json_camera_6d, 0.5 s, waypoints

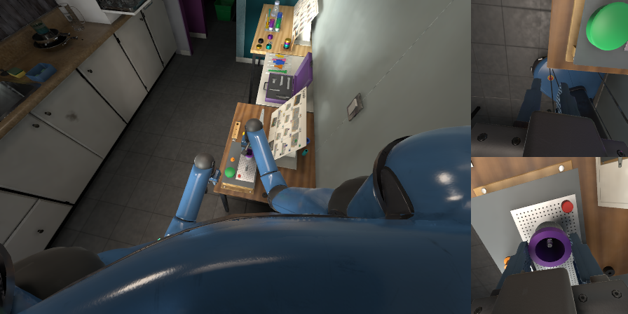R 79 -28 899, 0 46 89, 96 23 -12, 56. L -119 122 815, 0 46 89, 95 27 -14, 24. Base. Camera 905, 0 -47 -89
{"right": {"position": [0.079, -0.028, 0.899], "rotation": [0.263, -0.854, 0.448, 0.965, 0.233, -0.121], "gripper": 0.056}, "left": {"position": [-0.119, 0.122, 0.815], "rotation": [0.299, -0.845, 0.442, 0.954, 0.266, -0.138], "gripper": 0.024}, "base": [0.000, 0.000, 0.000]}

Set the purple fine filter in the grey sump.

{"right": {"position": [0.079, -0.012, 0.929], "rotation": [0.263, -0.854, 0.449, 0.965, 0.233, -0.122], "gripper": 0.046}, "left": {"position": [-0.119, 0.122, 0.815], "rotation": [0.299, -0.845, 0.442, 0.954, 0.266, -0.137], "gripper": 0.024}, "base": [0.000, 0.000, 0.000]}
